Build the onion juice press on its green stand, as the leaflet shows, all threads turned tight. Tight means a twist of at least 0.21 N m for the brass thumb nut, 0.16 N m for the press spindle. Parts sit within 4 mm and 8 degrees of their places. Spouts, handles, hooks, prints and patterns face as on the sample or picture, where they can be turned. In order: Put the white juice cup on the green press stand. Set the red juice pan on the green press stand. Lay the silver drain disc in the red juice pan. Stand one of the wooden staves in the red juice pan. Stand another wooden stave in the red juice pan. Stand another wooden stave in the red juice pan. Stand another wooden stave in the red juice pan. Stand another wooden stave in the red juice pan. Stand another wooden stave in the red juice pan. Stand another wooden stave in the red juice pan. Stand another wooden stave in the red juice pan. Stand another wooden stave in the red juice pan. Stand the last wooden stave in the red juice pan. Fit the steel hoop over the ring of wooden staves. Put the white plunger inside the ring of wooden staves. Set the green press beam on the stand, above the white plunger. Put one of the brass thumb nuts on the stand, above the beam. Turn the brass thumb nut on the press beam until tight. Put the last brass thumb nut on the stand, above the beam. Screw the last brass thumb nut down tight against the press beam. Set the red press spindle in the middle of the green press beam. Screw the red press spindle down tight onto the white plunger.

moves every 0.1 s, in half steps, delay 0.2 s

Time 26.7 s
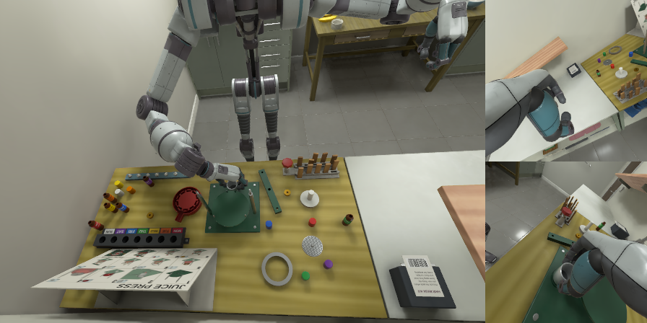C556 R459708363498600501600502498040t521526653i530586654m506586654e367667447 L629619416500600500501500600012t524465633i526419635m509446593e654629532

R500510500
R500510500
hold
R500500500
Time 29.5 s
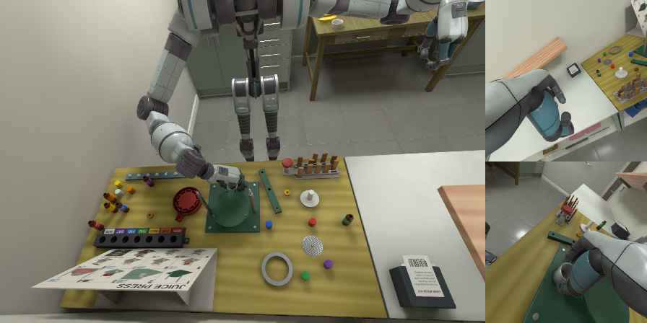C556 R459709363498600501600502498040t522526653i529586655m506586654e368668447 L629619416500600500501500600012t524465633i526419635m509446593e654629532

R502498501t500509499i500494499m500497500
R502496501t500503500i500498500m500499500
Rt500499500i500501500m500500499
Rm500501500
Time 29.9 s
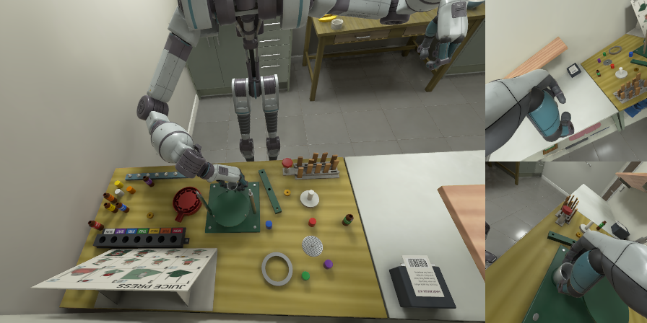C556 R459709363498600501600502498041t522525654i530587655m506586655e368668447 L629619416500600500501500600012t524465633i526419635m509446593e654629532

Rt500499500i500501500m500501500
Ri500501500m500501500
Rt500497500i500504500m500504500
Rt500494500i500508500m500508500
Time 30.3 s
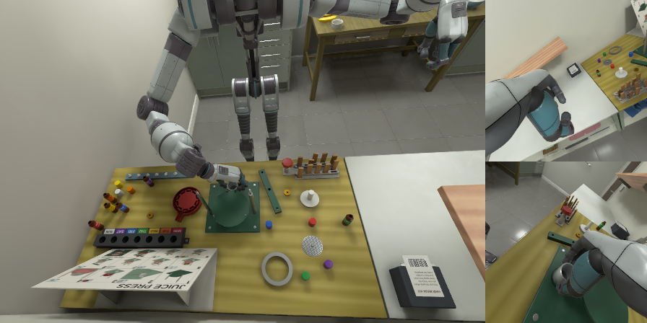C556 R459709363498600501600502498044t522523654i530588655m506588654e368668447 L629619416500600500501500600012t524465633i526419635m509446593e654629532

Rt500495500
Rt500498500
Rt500501500
hold
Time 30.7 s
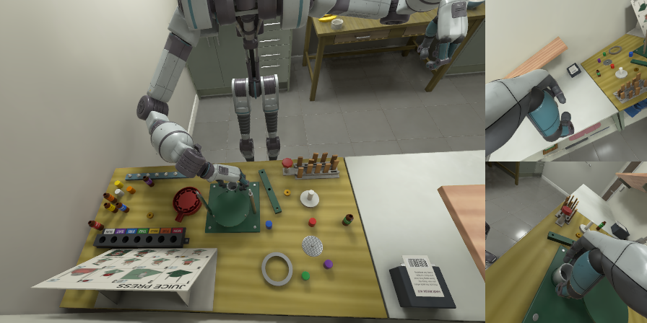C556 R459709363498600501600502498056t522520654i530596655m506596654e368668447 L629619416500600500501500600012t524465633i526419635m509446593e654629532

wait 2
R500486500
R500470500
R500464500
R500472500
R500484500
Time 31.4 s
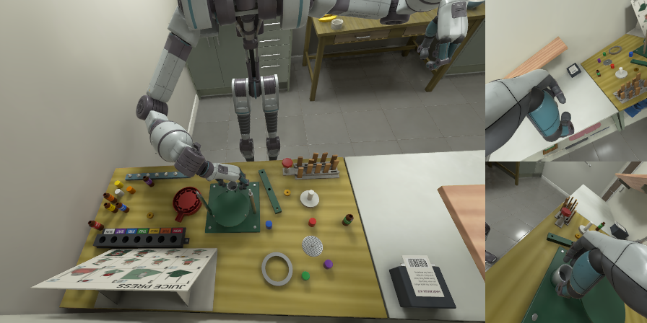C556 R459705363498600501600502498056t522520654i530596655m506596654e367666446 L629619416500600500501500600012t524465633i526419635m509446593e654629532

hold
hold
hold
hold
Rt499492501i500511499m500505500
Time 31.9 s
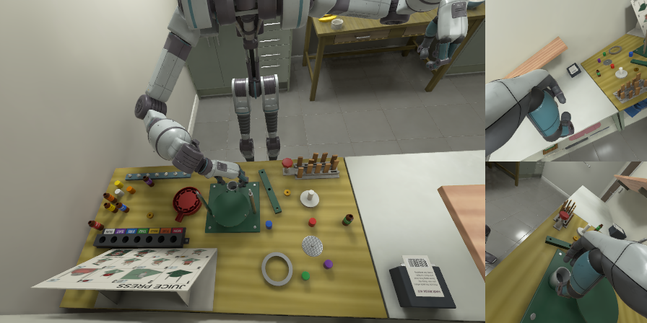C556 R459702363498600501600502498056t522520654i530596655m506596654e367665446 L629619416500600500501500600012t524465633i526419635m509446593e654629532

Rt498471499i500527496m500522498
Rt499453490i500546486m500544490
Rt498451479i500550477m500550481
Rt499466480m500540480
Rt499482485i500517488
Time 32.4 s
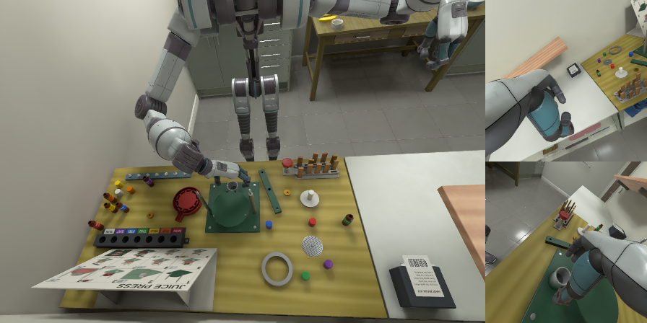C556 R459702363498600501600502498119t520474646i530643642m506639645e367665446 L629619416500600500501500600012t524465633i526419635m509446593e654629532

Rt502493492i500505496m500509494
hold
Rt502499499
R500496500t501502501i500498502m500498502
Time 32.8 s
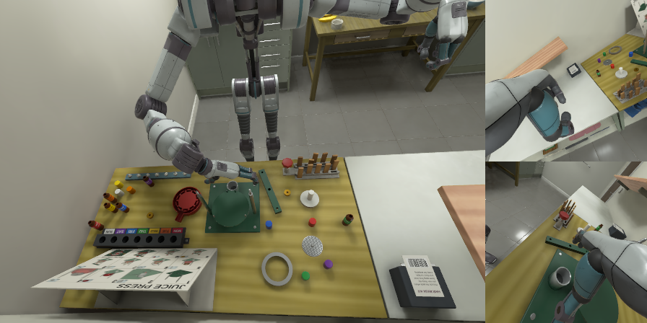C556 R459702363498600501600502498119t520456631i530659630m506660632e367665446 L629619416500600500501500600012t524465633i526419635m509446593e654629532

R498482499t501505504i500495505m500494505
R490466497500496500500t500508508i500492508m500491508
R462460493500488500500t500510509i500490509m500490509
R433468486500478500500t500511509i500489509m500490509
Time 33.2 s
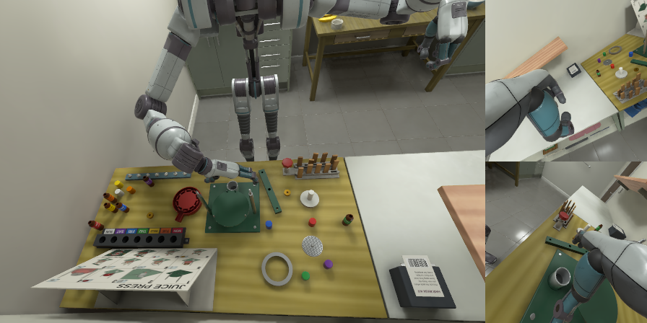C556 R458698363498600501600502499119t522461634i530655635m506655637e366664445 L629619416500600500501500600012t524465633i526419635m509446593e654629532

R408482480501470498500t500504504i500499500m500500499
R394494478501464498500t500502501i500499500m500500499
R388500476500464500500t500495497i500498502m500497502
R388500476500464500500t500500499i500497503m500496504
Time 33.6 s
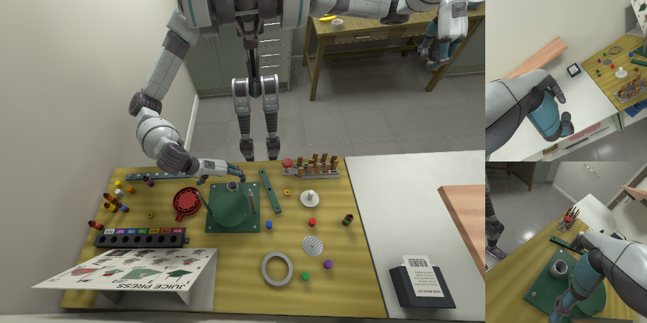C556 R440694359499600500598501520119t521469642i530648640m506649641e361658444 L629619416500600500501500600012t524465633i526419635m509446593e654629532

R389502479502462501500t500501500i500497503m500496503
R392502478502462501500t500503501
R402514479499468502500
R420528482499474502500t500505503i500496502m500498501
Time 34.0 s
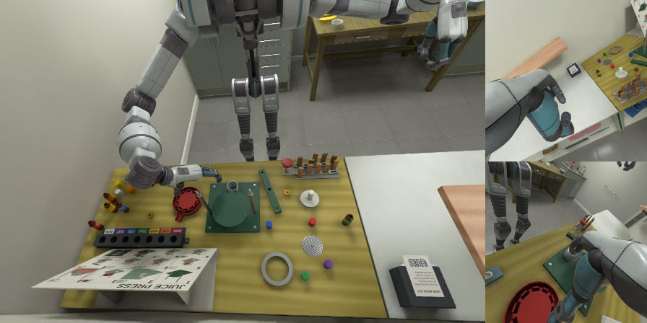C556 R417694355501600500589499546119t522470642i530645644m506644645e359652441 L629619416500600500501500600012t524465633i526419635m509446593e654629532

R450546491501484502500t500502502i500499501m500500501
R480554496t500503501i500498501m500499500
R498552499t500499500i500501499m500501500
R500534500499498502500t500499500
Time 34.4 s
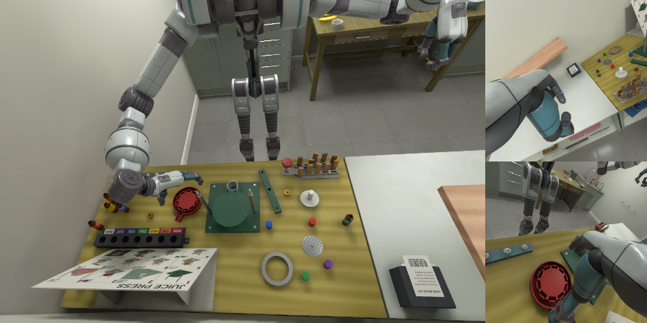C556 R405700352501600500582499557119t521473644i530643646m506644646e360651439 L629619416500600500501500600012t524465633i526419635m509446593e654629532

R500516500
hold
hold
hold
